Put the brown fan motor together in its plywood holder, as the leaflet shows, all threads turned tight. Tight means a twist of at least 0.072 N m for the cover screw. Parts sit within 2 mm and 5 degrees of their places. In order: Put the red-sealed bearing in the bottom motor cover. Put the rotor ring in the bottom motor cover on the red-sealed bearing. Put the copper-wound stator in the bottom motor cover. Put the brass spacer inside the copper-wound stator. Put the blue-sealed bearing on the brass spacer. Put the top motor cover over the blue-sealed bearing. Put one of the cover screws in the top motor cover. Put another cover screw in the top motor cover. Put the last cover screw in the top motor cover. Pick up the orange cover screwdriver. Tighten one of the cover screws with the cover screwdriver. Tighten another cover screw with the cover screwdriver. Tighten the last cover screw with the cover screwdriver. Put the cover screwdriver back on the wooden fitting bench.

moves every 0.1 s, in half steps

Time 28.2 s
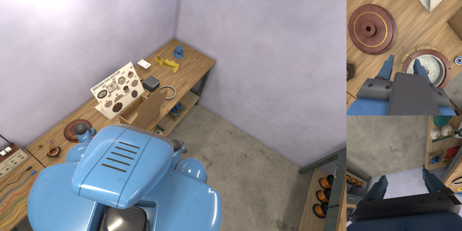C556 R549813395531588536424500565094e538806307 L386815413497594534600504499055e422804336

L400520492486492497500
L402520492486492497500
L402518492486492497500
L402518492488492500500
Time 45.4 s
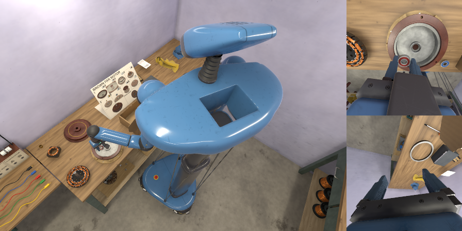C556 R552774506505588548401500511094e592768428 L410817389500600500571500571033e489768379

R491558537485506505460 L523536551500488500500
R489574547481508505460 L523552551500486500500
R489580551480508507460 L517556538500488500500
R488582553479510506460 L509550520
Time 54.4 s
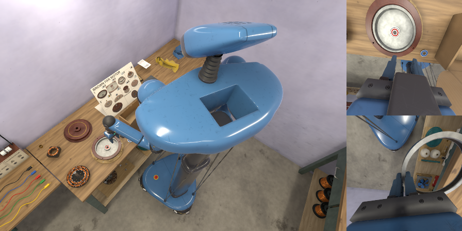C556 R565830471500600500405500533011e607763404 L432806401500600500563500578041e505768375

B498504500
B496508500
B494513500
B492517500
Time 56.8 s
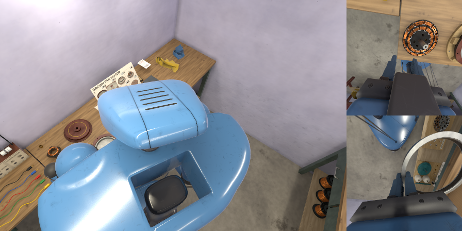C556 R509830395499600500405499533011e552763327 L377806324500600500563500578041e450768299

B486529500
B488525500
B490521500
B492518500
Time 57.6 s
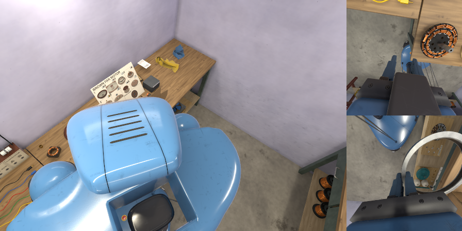C556 R499830381499600500405499533011e541763313 L366806310500600500563500578041e439768285

hold
hold
hold
hold
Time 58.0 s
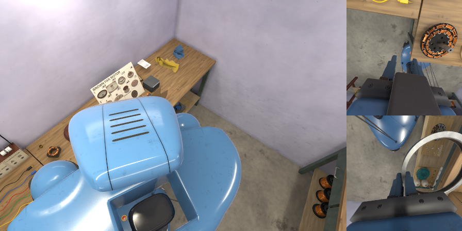C556 R499830381499600500405499533011e541763313 L366806311500600500563500578041e439768285

hold
R501486484 L512500533500500500503
R500474469502498502500 L528500570
R493464460500496502500 L536498590
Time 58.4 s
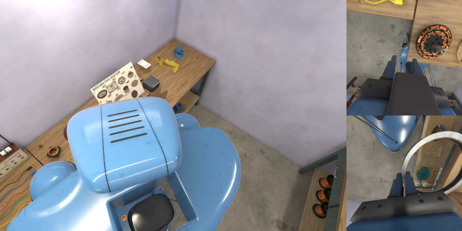C556 R499827377499600500405499532011e544762311 L369806318500600499563501578041e438768284

R479458458500496502500 L539498597
R451458468500496502500 L536502592
R421464485499494504500 L530506579502500498500
R405476509499494504500 L521508561
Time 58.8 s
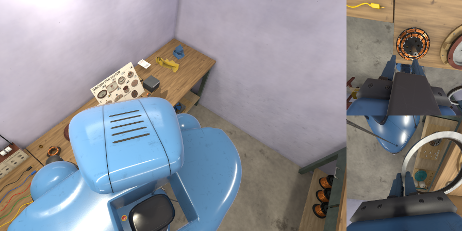C556 R489819371500600500404500528011e549763318 L377806337500600499563501578044e433768285

R398488526499494504500 L515512541
R398496536501494504500 L506508521
R401498541502494502500 L503502507
R404502543502494502500
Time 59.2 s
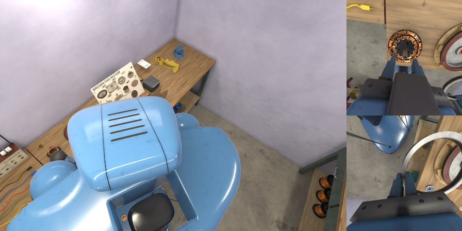C556 R468819378501600500403501524011e533768333 L378808343500600500563500578044e432768286

R406504546501494504500
R408506548501492504500
R409506550501492504500
R416506545501494504500
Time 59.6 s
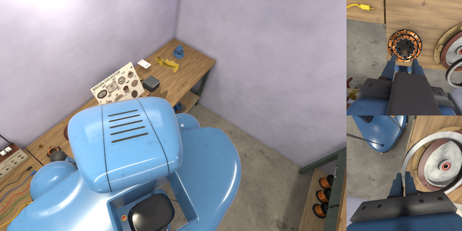C556 R447821388501600500402501519011e514767345 L379808343500600500563500578044e432768286

R428504539501496504500
R444502530501496504500
R461500521
R482498511
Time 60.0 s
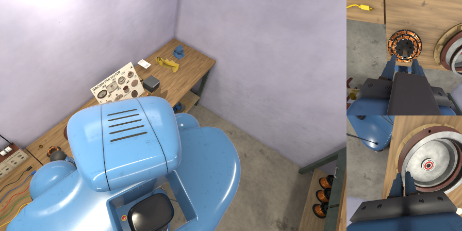C556 R434823395501600500401501516011e502764353 L378808343500600500563500578044e432768286

hold
R500494498
hold
hold
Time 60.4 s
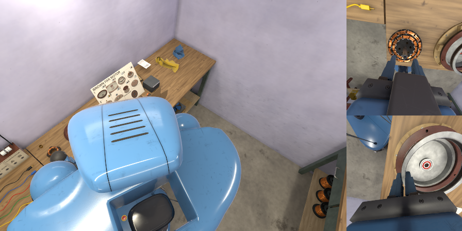C556 R434823395500600500401500516011e502764353 L379808343500600500563500578044e432768286

hold
hold
R498524502501500508500
R497548504502500513500
R500542502
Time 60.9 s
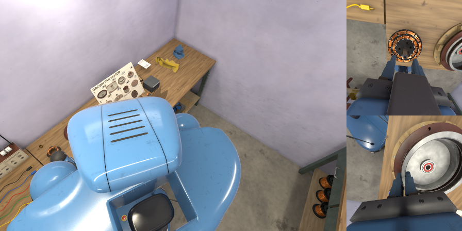C556 R434830396496600500401496516011e503764353 L379808343500600500563500578044e432768286

R500520502503500507500
R500506502
R500500500
hold
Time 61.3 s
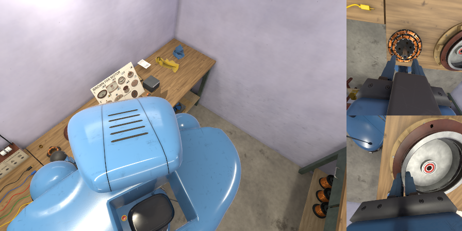C556 R433832396495600501401495516011e503764353 L379808343500600500563500578044e432768286

hold
R500500498500500500511
hold
hold
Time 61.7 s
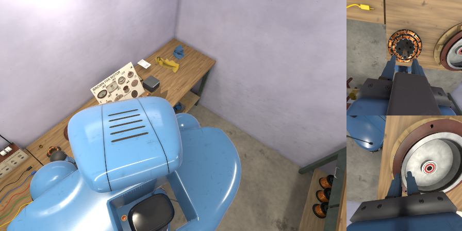C556 R433832396496600501401496516022e503764353 L379808343500600500563500578044e432768286

R500500500
hold
hold
hold
hold
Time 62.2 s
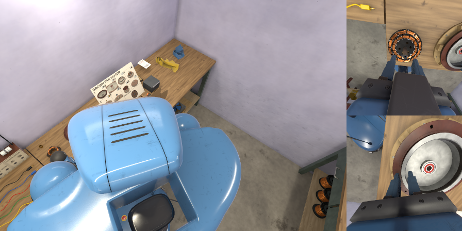C556 R433831396495600501401495516022e503764353 L379808343500600500563500578044e432768286

L500518502
L501540504
L502558502
L502566500
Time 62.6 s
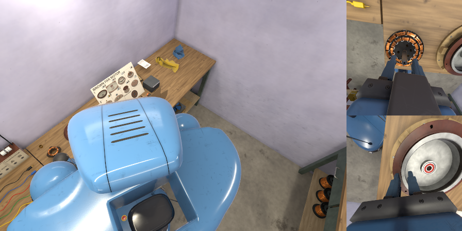C556 R433831396495600501401495516022e503764353 L379818343500600500563500578044e433768285

L500562500
L500550500
L500526500
hold
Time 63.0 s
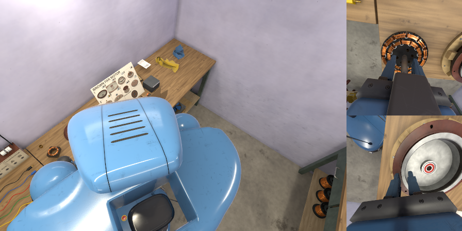C556 R433831396495600501401495516022e503764353 L379827343500600500563500578044e433768285

L500500500
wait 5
L502498502
hold
hold
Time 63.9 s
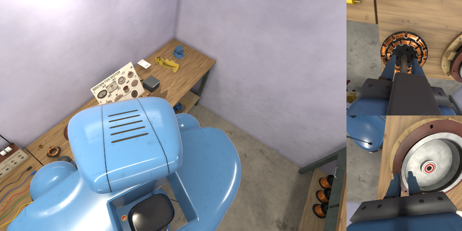C556 R433831396495600501401495516022e503764353 L379827344500600500563500578044e433768285

hold
L500500500500500500460
L500500500500500500460
L500500500500500500460
hold
L500500500500500500469
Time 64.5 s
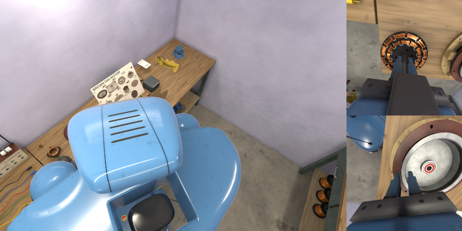C556 R433831396495600501401495516022e503764353 L379827344500600500563500578016e433768285

hold
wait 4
L500494500
L500488500
L500484500
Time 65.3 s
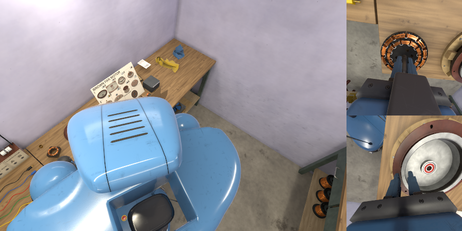C556 R433831396495600501401495516022e503764353 L379827343500600500563500578016e433768285

L500478502
L500472502
L500472502
L502468500
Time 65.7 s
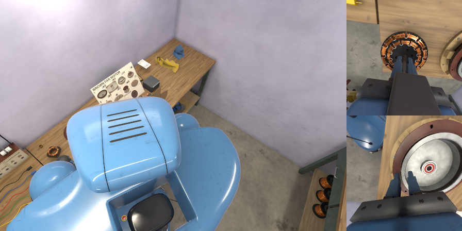C556 R433831396496600501401496516022e503764353 L379824343500600500563500578016e433768285

hold
hold
hold
hold
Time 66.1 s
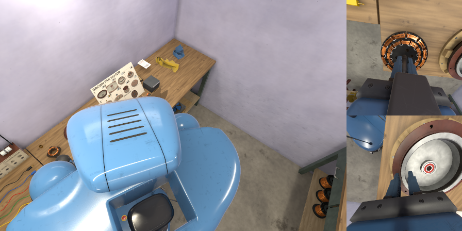C556 R433831396495600501401495516022e503764353 L379823344500600500563500578016e433768285

hold
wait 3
R502470500 L502482498
R504442499502500502500 L504476499
R523430494508500510500 L504474501
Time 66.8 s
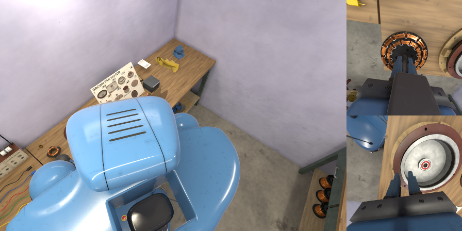C556 R433823396494600502401493516022e504764352 L379821344500600500563500578016e433768285

R545428488513500517500 L502474500
R558428484516500521500 L502470498
R562430485518500522500 L505464497
R566434484519500520500 L504456501
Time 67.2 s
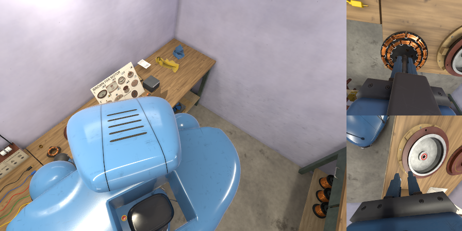C556 R446808394478596515404476514022e521768342 L379817343500600500563500578016e433768285

R566436484517500519500 L507450507
R564436485516500521500 L514448521
R564436485516500521500 L524452535
R560442485517500519500 L534456549
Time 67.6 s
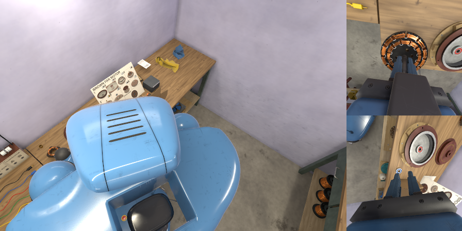C556 R459794390464589526409460510022e538767329 L383809349500600500563500578016e431768287

R551450487514500515500 L542458561
R532470492508500510500 L548460570
L552466579
L554476583
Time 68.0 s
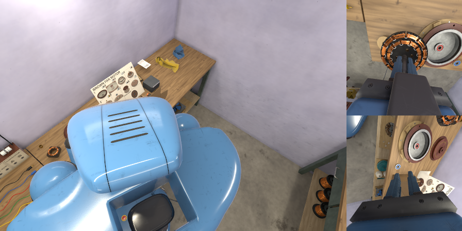C556 R464789389458585531411454508022e546764321 L393803365500600500563500578016e427768295

L555484586
L557490586
L558496584
L553502577500500502500
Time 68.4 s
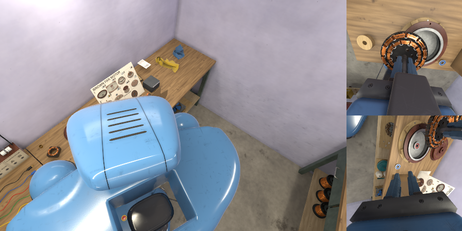C556 R464789389459586531411454508022e545764321 L405805384500600500563500578016e425766308

L548504570
L540504560
L532504549
L522500535
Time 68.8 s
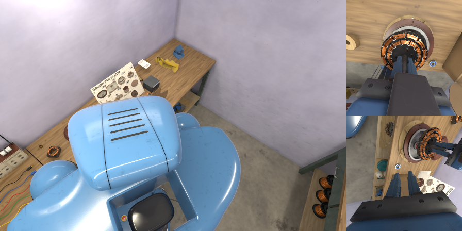C556 R464789390459586531411454508022e545764321 L413809397500600499563501578016e426763318

L516496523
L510490512
hold
L500486498
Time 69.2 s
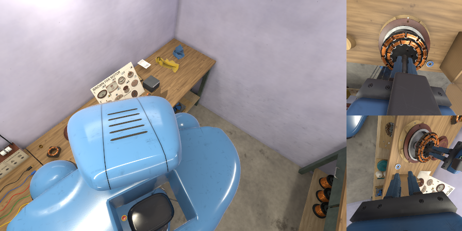C556 R464789389459586531411454508022e545764321 L415809399500600499563501578016e426762321

hold
hold
hold
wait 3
R505498495 L501486496
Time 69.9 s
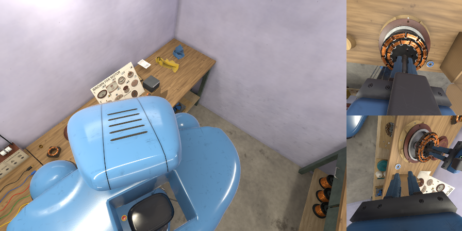C556 R464789389459586531411454508022e545764321 L415809399500600499563501578016e426762321

hold
L501486496
hold
L502486498
L502488498
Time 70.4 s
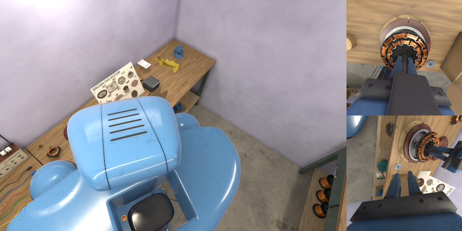C556 R464789389459586531411454508022e546764320 L415809399499600499563501578016e426762321

L502498498
L502508498
L503514496502500500500
L500512498
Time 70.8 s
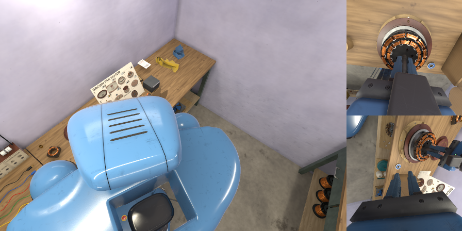C556 R464789389459586531411454508022e546764320 L415814399500600500563500578016e426762320

L500514498
L502512498
L502508498
L502504498
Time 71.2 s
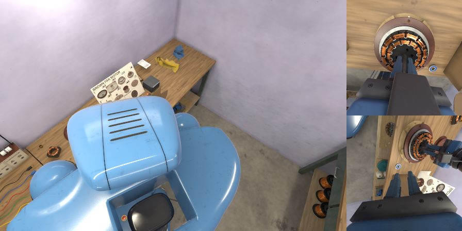C556 R464789389459586531411454508022e546764320 L415819399500600500563500578016e426762319

L502502498
L503504496
L500504498
L500502498
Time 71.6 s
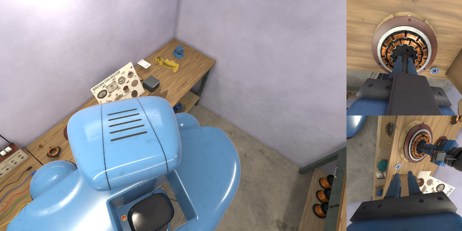C556 R464789389459586531411454508022e546764320 L415823399500600500563500578016e426762319

L500494498
L502490498
L502488498
hold
L502500498500500498524
hold
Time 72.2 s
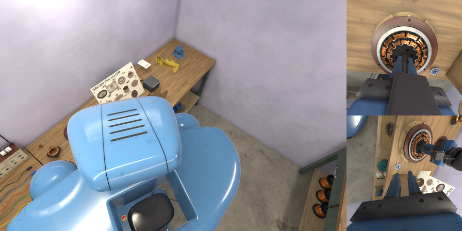C556 R464789389459586531411454508022e546764320 L415824399500600500563500578016e426762320

hold
hold
hold
hold
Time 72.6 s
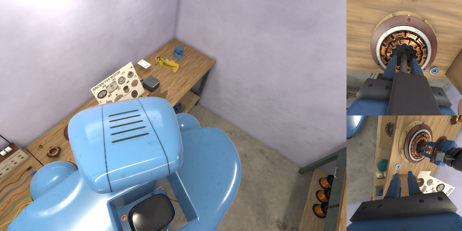C556 R465789389458586531411454508022e546764320 L415824399500600500563500578040e426762320

R500498500
hold
hold
hold
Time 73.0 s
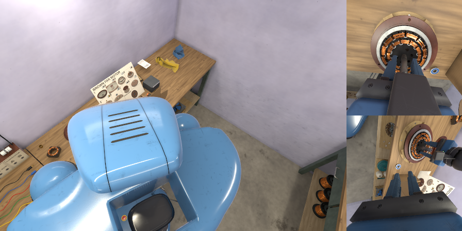C556 R465789389458586531411454508022e546764320 L415824399500600500563500578040e426762320

hold
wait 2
L498500500
L498500502
hold
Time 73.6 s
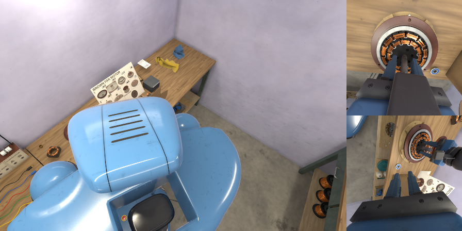C556 R465789389458586531411454508022e546764320 L415824399500600500563500578040e426762320

hold
hold
L500466500
L498430500
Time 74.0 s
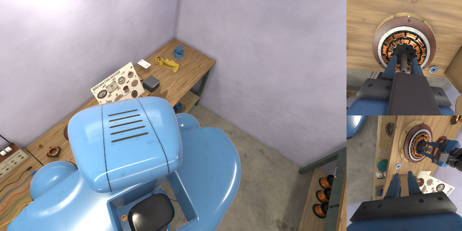C556 R465789389458586531411454508022e546764320 L415819399500600500563500578040e426762320

L492414501
L480412500
L450426507
L422446512
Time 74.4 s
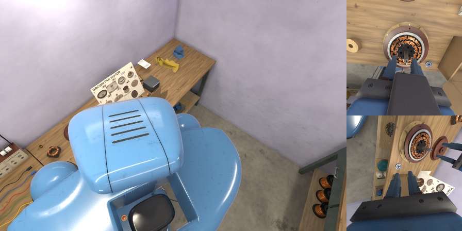C556 R465789389458585531411454508022e546764320 L407802400500600501563499578040e424761323

L408460513
L404464513
L404464513
L406466511
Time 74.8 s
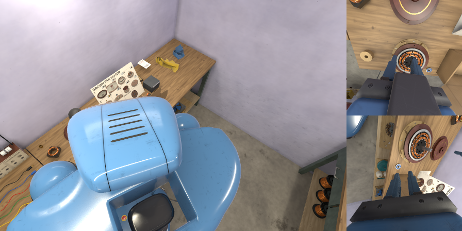C556 R465789389458586531411454508022e546764320 L386794403501600500563499578040e415756330

L415468511
L429472509
L458484504
hold
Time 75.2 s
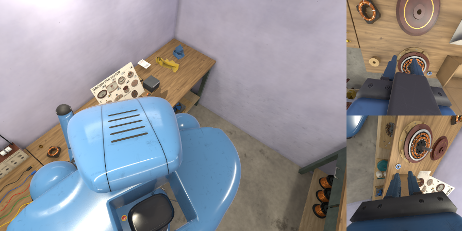C556 R465789389459586531411454508022e546764320 L373790404501600500563499578040e407751335

L500500500
hold
hold
hold
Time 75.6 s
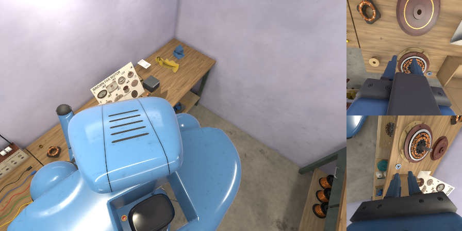C556 R465789389458586531411454508022e546764320 L373789404500600500563500578040e407751335

R498502500 L500502500
R500510500e498512502 L500512500e500512498
R500524500e498528502 L500524500e500528500
R500536500e498540502 L500536500e500540500
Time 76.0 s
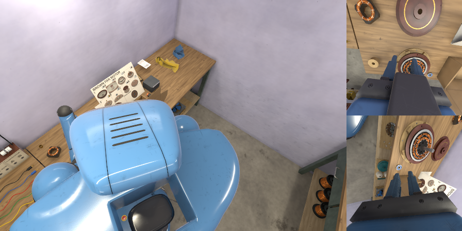C556 R465793389459586531411454508022e546767321 L373794404500600500563500578040e407754335

R500544500e500542500 L500544500e500544498
R500554500e503540496 L500554500e503544496
R500550500e502540498 L500548500e501542496
R500542498e500540500 L500540498e500542498
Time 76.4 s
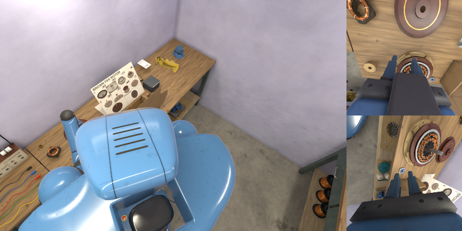C556 R465804389459586531411454508022e546776320 L373804405500600500563500578040e407764335

R500538498e500542500 L500538500e500542498
R500540500e498542500 L500540500e500542500
R500540500e498542502 L500540500e500542500
R500542500e500542500 L500542500e500542498
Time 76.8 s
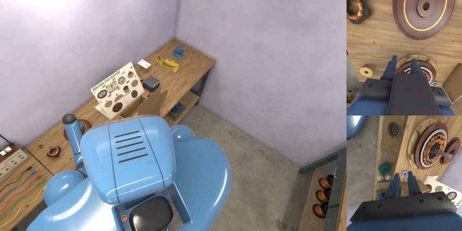C556 R465813389458586531411454508022e546785320 L373814404500600500563500578040e407773335

R500540500e500542500 L500542500e500542498
R502540500e498542500 L500540500e500542498
R502540500e498542500 L500540500e500542498
R500542500e500542500 L500540500e500542498
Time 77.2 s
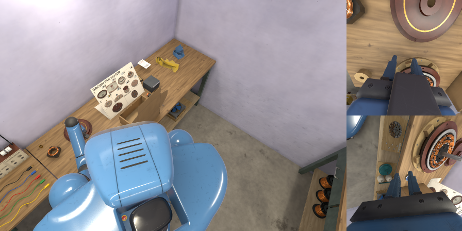C556 R465822389458586531411454508022e546795320 L373823405500600500563500578040e407782335

R500538500e500542502 L500538500e500542498
R500530500e497542504 L500530500e500542500
R500518500e495532503 L500518500e500530502
hold
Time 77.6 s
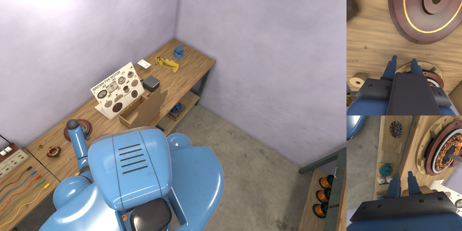C556 R465828389459586531411454508022e546803321 L373829405500600500563500578040e407791335

hold
hold
R500502498
hold
